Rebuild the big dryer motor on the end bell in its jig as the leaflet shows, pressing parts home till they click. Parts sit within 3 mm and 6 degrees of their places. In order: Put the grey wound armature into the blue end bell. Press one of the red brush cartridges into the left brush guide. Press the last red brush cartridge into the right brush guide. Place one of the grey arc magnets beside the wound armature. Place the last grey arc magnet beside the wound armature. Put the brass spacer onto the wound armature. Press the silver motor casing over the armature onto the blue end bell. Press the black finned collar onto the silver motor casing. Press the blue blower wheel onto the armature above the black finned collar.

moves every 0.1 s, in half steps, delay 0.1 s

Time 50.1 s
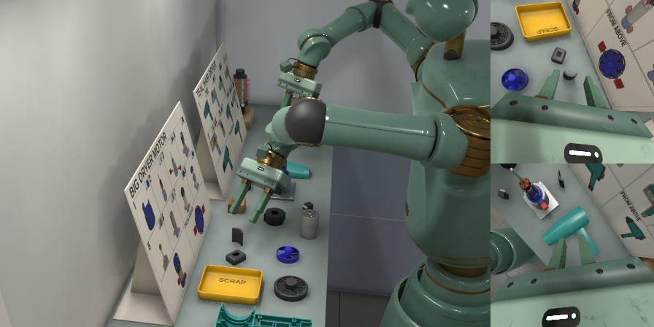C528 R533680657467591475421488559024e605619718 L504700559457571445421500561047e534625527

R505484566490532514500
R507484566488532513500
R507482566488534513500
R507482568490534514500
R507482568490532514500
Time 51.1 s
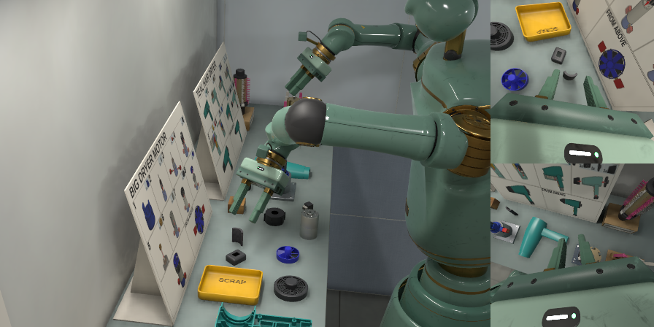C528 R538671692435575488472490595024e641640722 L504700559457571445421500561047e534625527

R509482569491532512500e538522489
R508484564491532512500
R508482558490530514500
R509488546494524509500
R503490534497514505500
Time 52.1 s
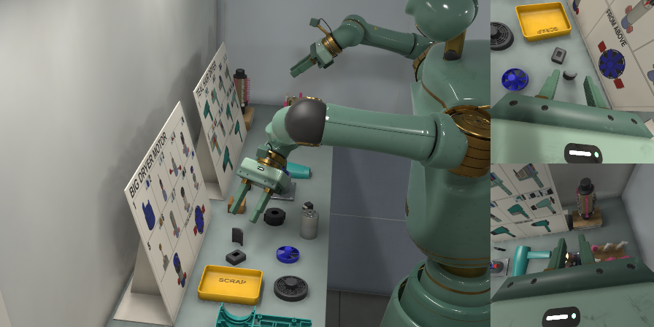C528 R541665714423564506508500600024e653649719 L504700559457571445421500561047e534625527

R500500500
R499500498
L501500498
hold
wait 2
L492516483
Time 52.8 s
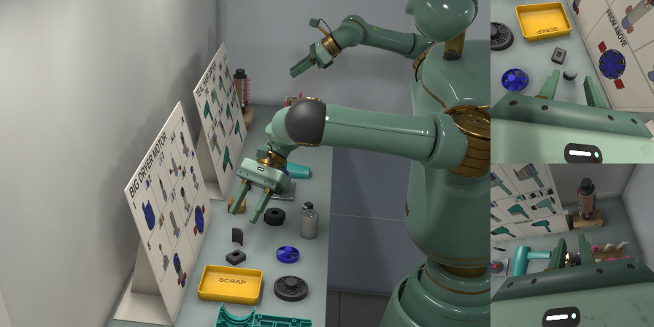C528 R540666714423564506507500600024e652649719 L504700559457571444421500561047e534625527

L483532469
L485538471
L490532483
L496516493
hold
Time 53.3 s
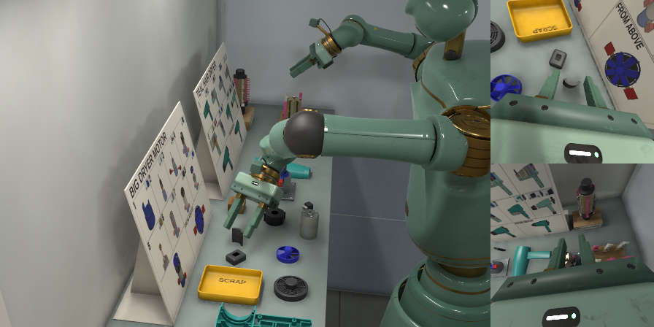C528 R540666714423564506507500600024e652649719 L501707554457571444421500561047e534630524

hold
L502498501498500501460
L502498501498500501460
L500500500500500500460
L501500498500500500490
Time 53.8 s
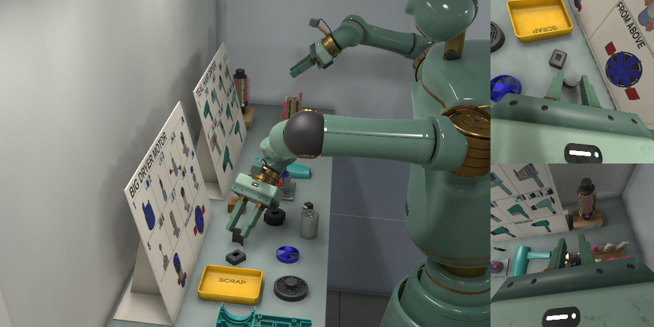C528 R540666714423564506508500600024e652649719 L501707554456570444421500561031e534630524

L500500500500500500490
L500500500500500500490
hold
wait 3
L501476502
L506454508502502501500
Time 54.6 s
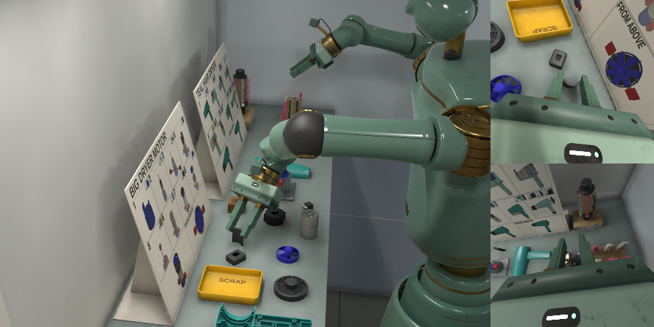C528 R540666714423564506507500600024e652649719 L501707554457570444421500561031e534630524

L518450527500514500500
L528460549500526500500
L536466569500534500500e505466536
L540470577500538500500e509458546
L543470580500540500500
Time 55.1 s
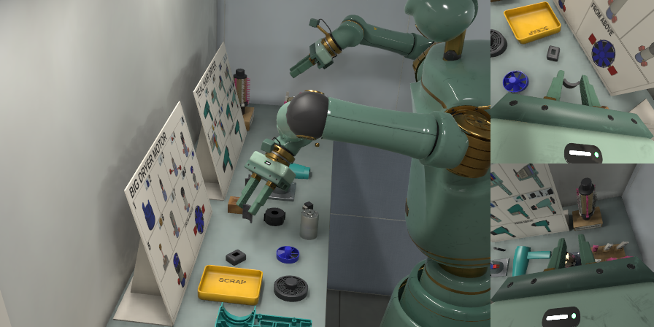C528 R540666714423564506508500600024e652649719 L507696565446571454434500576031e535622527

L545470582500540500500
L547470583500540500500
L547472583500540500500e516466548
L547470583502540501500e520464549
L547470583501538498500e521470547
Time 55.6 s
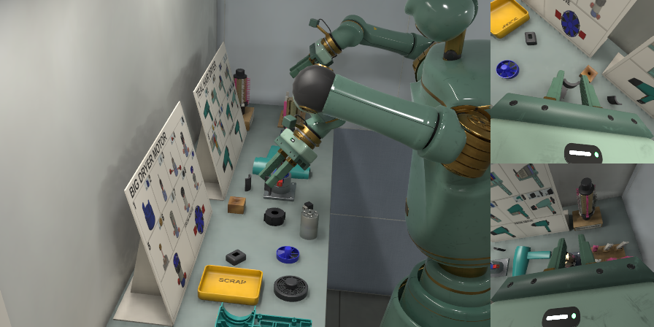C528 R540666714423564506508500600024e652649719 L519689586433570475465500594031e538613540

L547470583501540498500
L547472583500540500500
L547472581502538501500
L546474576502538501500
L535484563500532500500
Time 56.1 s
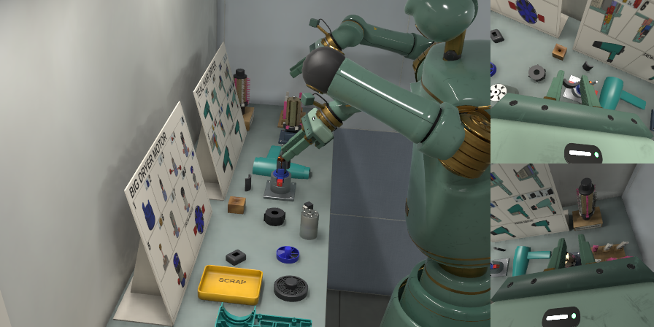C528 R540666714423564506508500600024e652649719 L531682608429571500499500600031e543607550

L521498547500524500500
L503518530502514501500
L490530514
L488526505
L494512500
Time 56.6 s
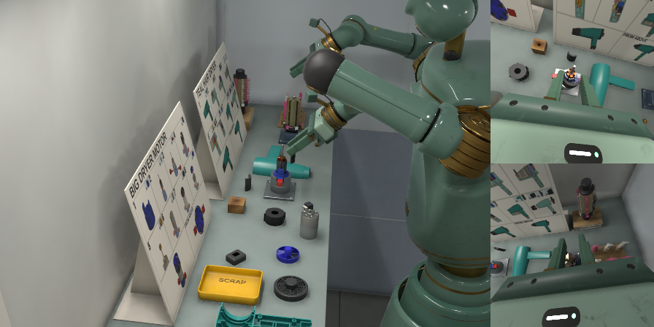C528 R540666714423564506507500600024e652649719 L534685617430570511515500599031e544609555

hold
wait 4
L498500499
L496504499499500498500
L496508499
L496510499
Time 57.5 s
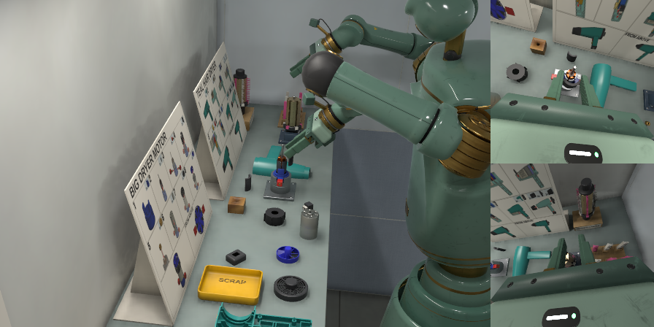C528 R540666714423564506507500600024e652649719 L533686617430571510514500599031e544611555

L496510499
L496510499498500499500
L496510499
L496510499
L498510499
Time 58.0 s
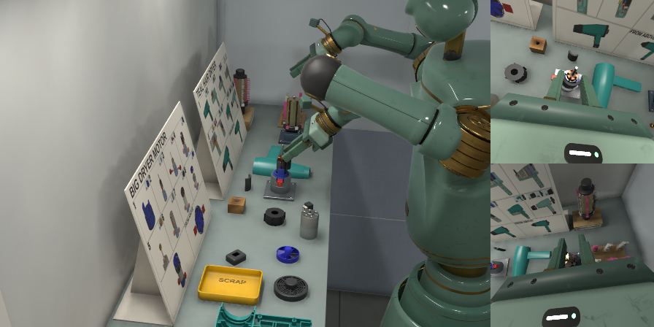C528 R540666714423564506507500600024e652649719 L532689617431571510515501599031e543613555

L500510500
L500510500
L501510498500502500500
L501510498
L500510500
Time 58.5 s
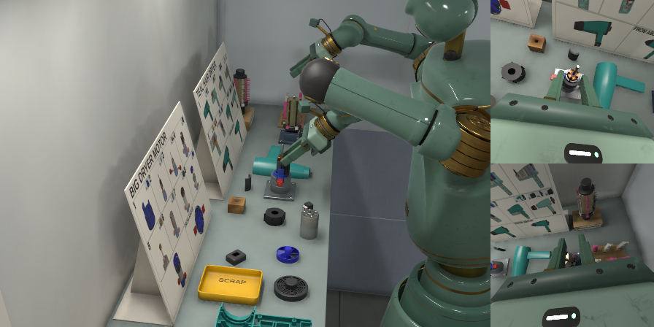C528 R540666714423564506507500600024e652649719 L531692617431571510515501599031e543615556

L500498500
hold
hold
hold
hold
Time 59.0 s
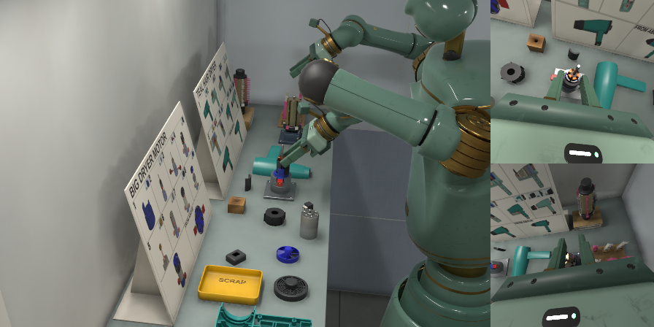C528 R540666714423564506507500600024e652649719 L531692617431572510515501599031e542615555

hold
L498500499
L496498499
L496498499
L496498501
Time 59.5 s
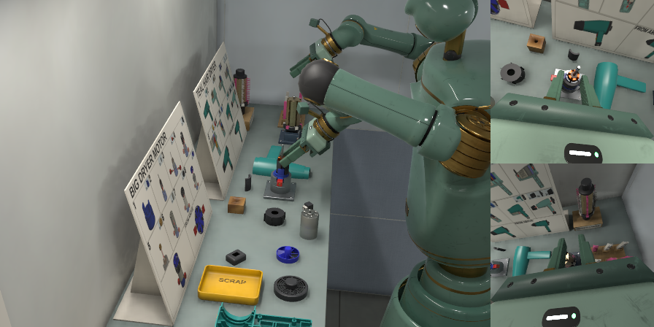C528 R540666714423564506507500600024e652649719 L530692617431572510515501599031e542615555

hold
hold
L498500499
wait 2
L498498499499500502515
L499498498499500502511
hold
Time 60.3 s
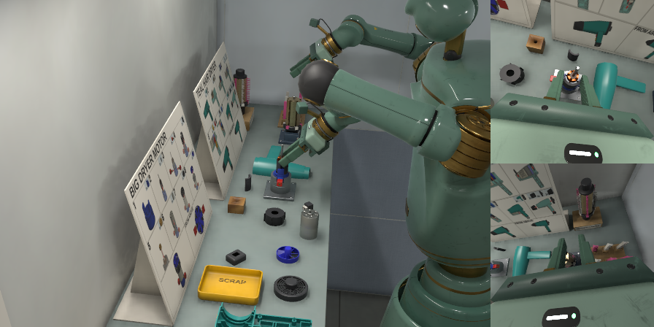C528 R540666714423564506507500600024e652649719 L530692617431572510515501599032e542615555

hold
L509488498
L523470498
L536452497
L541444494
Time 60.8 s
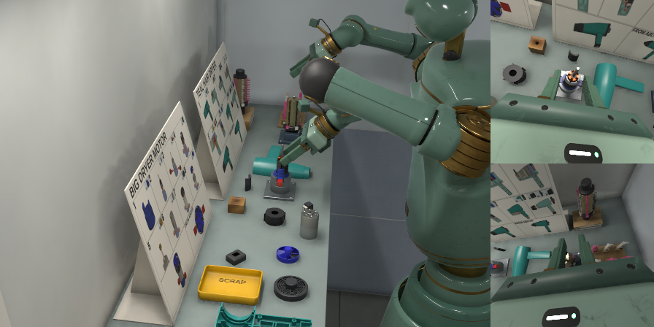C528 R540666714423564506507500600024e652649719 L532690617431571510515501599042e543613555

L526456496498502493504
L496484501496506482500
L465512505493508471500
L447530507492510467500
L438538508492512467500
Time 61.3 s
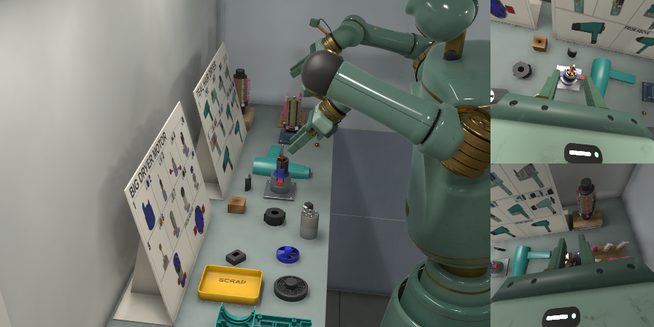C528 R540666714423564506507500600024e652649719 L534683617439579510519502598046e542610550

L438540508492512467500
L438538507492512467504
L438536508492512467500
L442534508494512469500
L453530506493512471500
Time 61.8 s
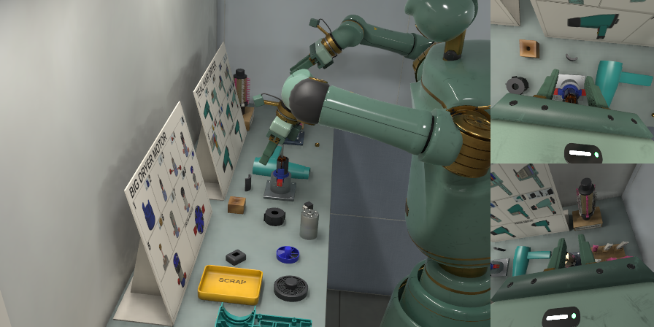C528 R540666714423564506508500600024e652649719 L518693619467594508530503595050e537622545

L466528503495508478500
L477528502497504487500
L485524502499502496503
L494514500
hold
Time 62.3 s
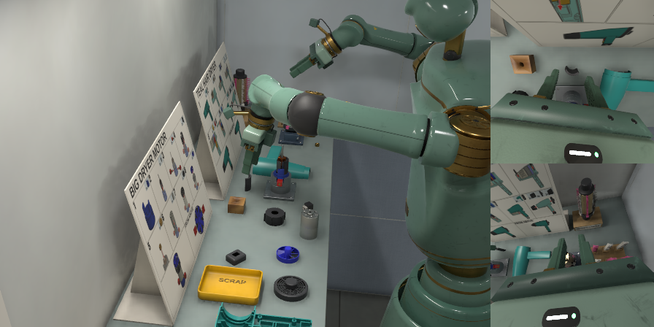C528 R540666714423564506508500600024e652649719 L509700621484599506536501593050e538630549

L501500498502500501495
hold
L500500500500500500500
hold
hold
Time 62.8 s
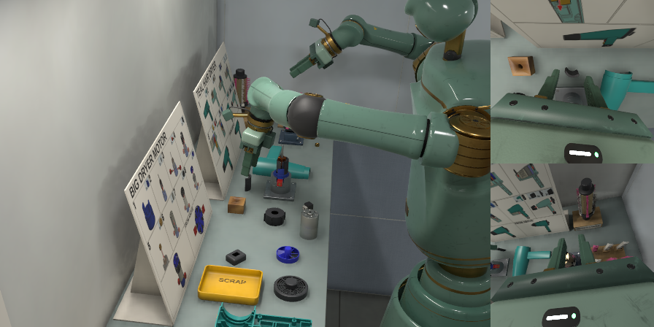C528 R540666714423564506507500600024e652649719 L509701620483598506536500593048e537631549

hold
L500518500
L498536499500502500500
L498540499
L496530501
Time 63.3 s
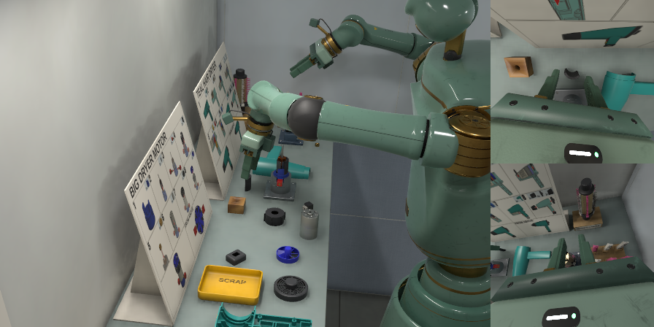C528 R540666714423564506508500600024e652649719 L509705621484598506537500593048e538633550

L498516501
hold
hold
L500498500500500500460
L500498500500500500460
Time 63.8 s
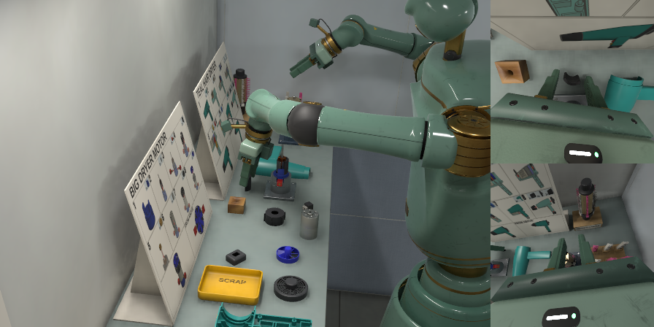C528 R540666714423564506507500600024e652649719 L508709621484598506537500593048e538636551

L502498501500500500466
hold
L501498498
hold
hold
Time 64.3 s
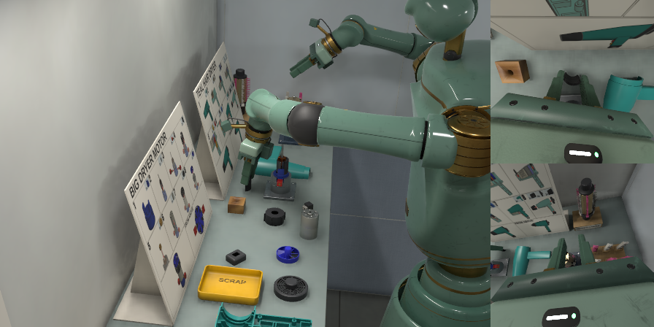C528 R540666714423564506507500600024e652649719 L508709621484598506537500593031e538636551

hold
L502476501
L504454499500502500500
L504454499500512500500
L506472500500524500500
L506486500500534500500
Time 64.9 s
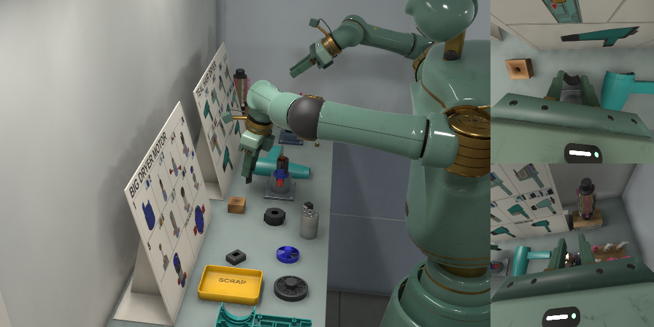C528 R540666714423564506507500600024e652649719 L508702621484598507540500592031e537632549

L506488500500538500500
L504488499500538500500
L506488502501538498500
L506490502501540498500
L508490500500540500500
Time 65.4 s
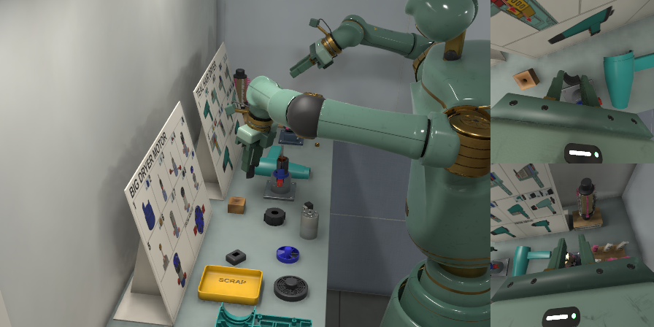C528 R540666714423564506507500600024e652649719 L510699621487598512567500574031e537630546

L509488498500538500500
L508488500500538500500
L506488500500538500500
L506490500500540500500
L509488498500540500500
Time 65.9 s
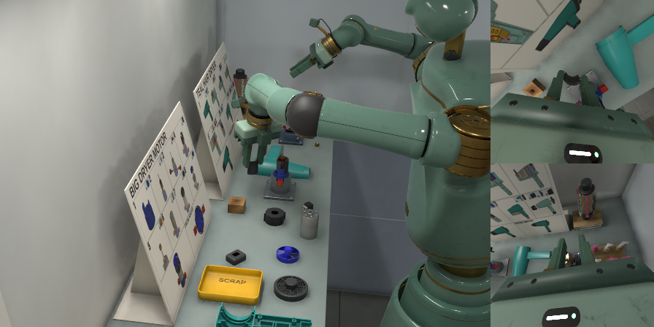C528 R540666714423564506507500600024e652649719 L511697621492598515589500546031e536628544

L509488498500540500500
L509488498500538500500
L508490500500538500500
L508490500500538500500
L509490498500540500500
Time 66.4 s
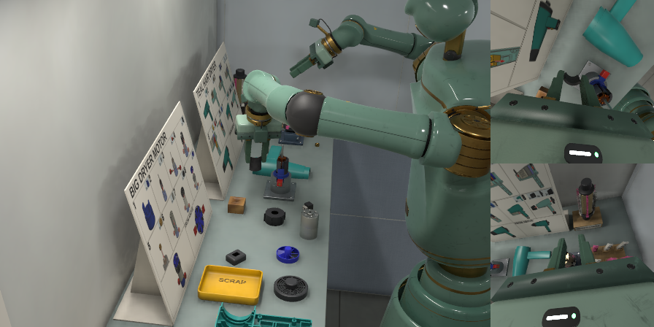C528 R540666714423564506507500600024e652649719 L513694621498598517599500512031e536627543

L509488498500540500500
L509488498500538500500
L509488498500538500500
L507488498500540500500
L507488498500540500500
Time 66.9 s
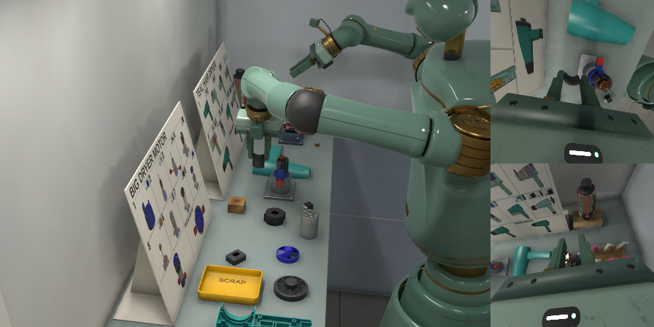C528 R540666714423564506507500600024e652649719 L515691620504598517597500476031e536626543

L509488498500538500500
L509490498500538500500
L509490498500538500500
L509490498500540500500
L507488498500540500500
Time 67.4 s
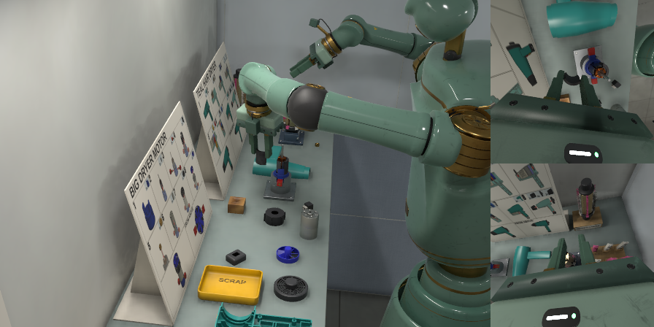C528 R540666714423564506507500600024e652649719 L517689620509598515583501444031e537624544

L507488496498538499500
L507488498500538500500
L509490498500540500500
L507490498500540500500
L507492496500538500500
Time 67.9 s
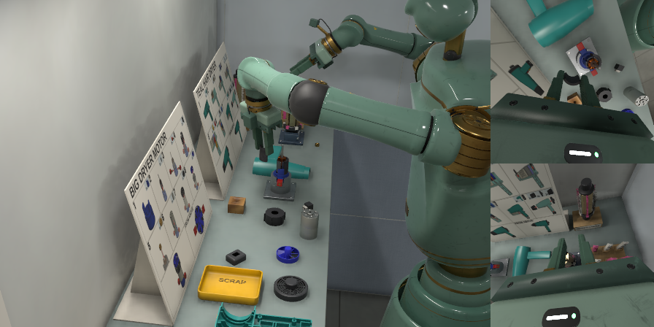C528 R540666714423564506507500600024e652649719 L519686620514598511558501418031e538622547

L507492496500538500500
L507492498500538500500
L507490498500540500500
L507492498500540500500
L505494497498538499500
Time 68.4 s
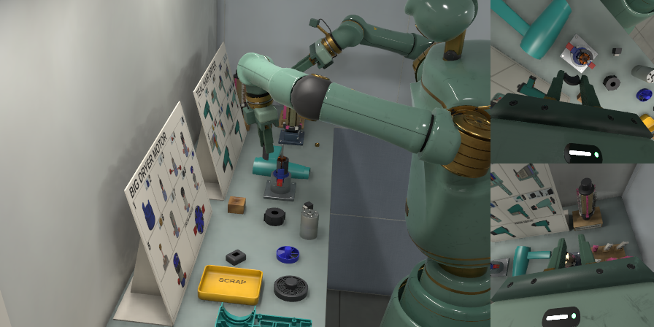C528 R540666714423564506508500600024e652649719 L521684619517598505526501403031e539621549

L505496497498538499500
L507496498499538502500
L509494496499532502500
L514496495500526500500
L519512497500516500500
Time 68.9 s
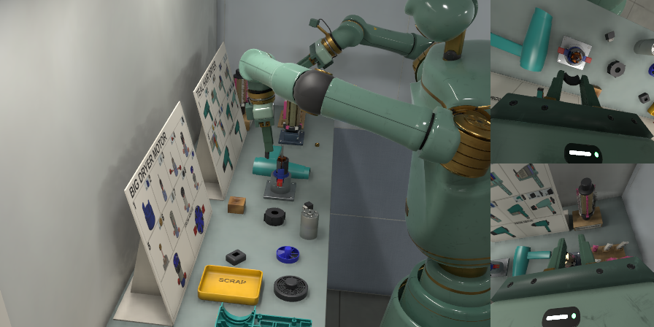C528 R540666714423564506507500600024e652649719 L522683618517599499493500400031e540619552

L521528497
L515524498
L507510498
hold
L502500499
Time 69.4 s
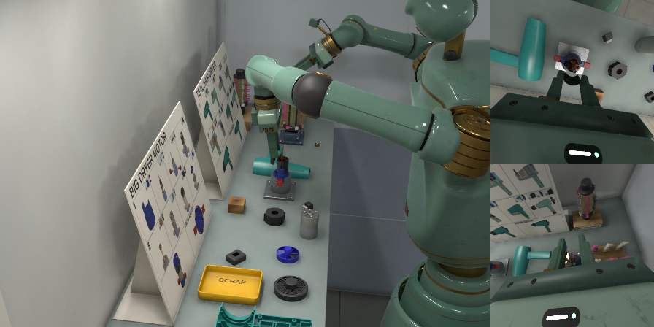C528 R540666714423564506507500600024e652649719 L526687618517599498486500401031e539620551

hold
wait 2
L502502501
L504506501
L506508500501500498500
L506508500
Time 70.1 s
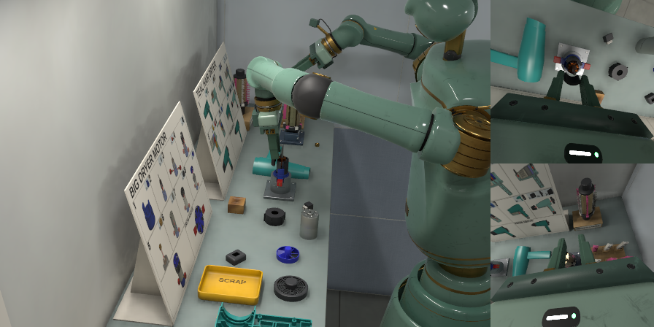C528 R540666714423564506507500600024e652649719 L526688618517598498486500401031e539621551

L506508500502500499500
L506508500
L504508499
L504510501
L504510501500498500500
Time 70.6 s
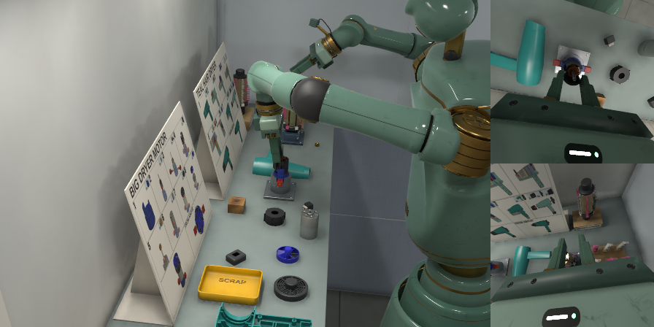C528 R540666714423564506507500600024e652649719 L527691618518598499486501401031e539623550

L502510499
L501510498
L502510499
L502510501
L502510501
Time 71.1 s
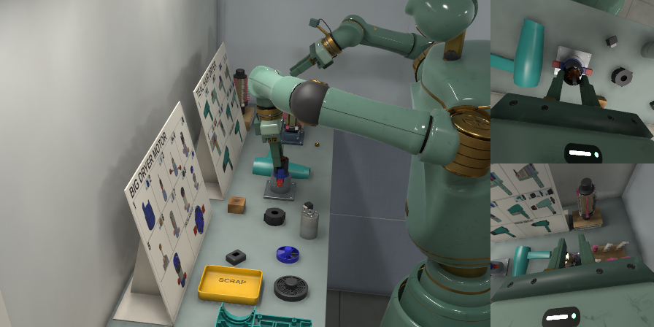C528 R540666714423564506507500600024e652649719 L528694618518598499487501401031e539624550

L500498500
hold
hold
hold
hold
hold
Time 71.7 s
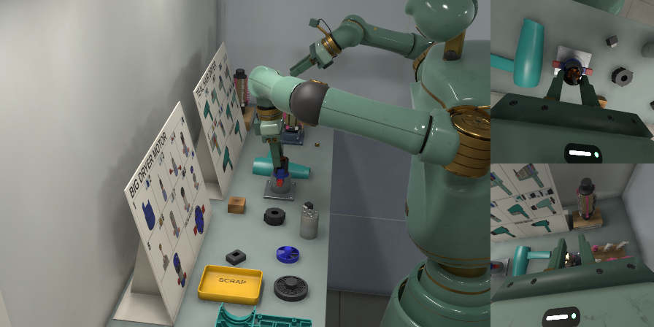C528 R540666714423564506507500600024e652649719 L528694618518598499487501401031e539624550

L502498499
L506498500
L506498500
L506498500
hold
L504500499
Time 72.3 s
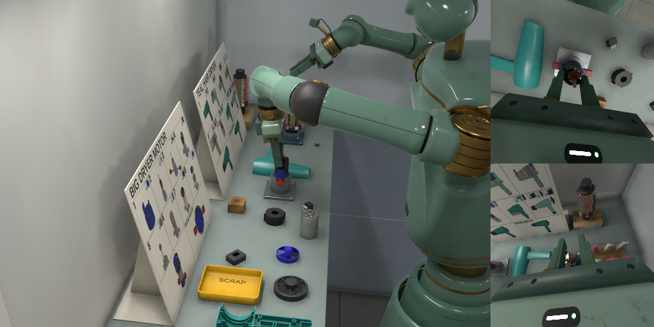C528 R540666714423564506507500600024e652649719 L529694618518598499487501401031e538624550

hold
hold
L507498498
L509498498499502498500
hold
hold
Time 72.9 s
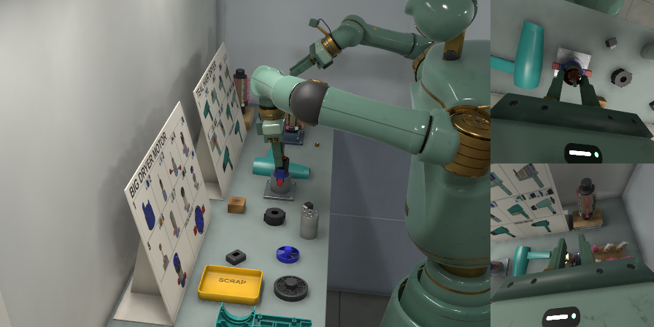C528 R540666714423564506507500600024e652649719 L529693618518598498486501401031e538624550

hold
L502498499500500500500
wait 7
L502498499500500500515
L502498499500500500511
L500498500
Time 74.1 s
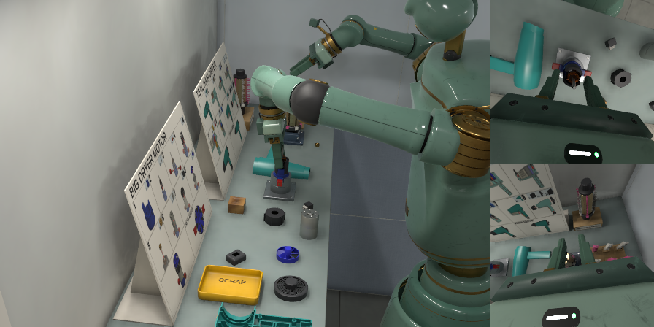C528 R540666714423564506507500600024e652649719 L529693617518598498486501401044e538624550

hold
R505502495500500500505 L500494500
R523512477500496500500 L498472499501500498500
R542524457500490500504 L496446499
R559534441500486500500 L495430497501500498500
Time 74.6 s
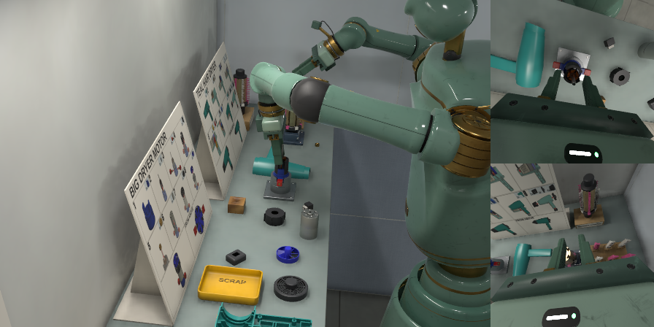C528 R543667711423564504506500600024e654650718 L529690618518598499486501401042e539623550

R566546437500484500506 L493432494501498498504
R561564448500482500500 L498448483502488494500
R551582464500482500500 L507468473504478491500
R539594471500488500500e553524456 L514488464509472488500
R530596471498494499500 L516500461510468486500
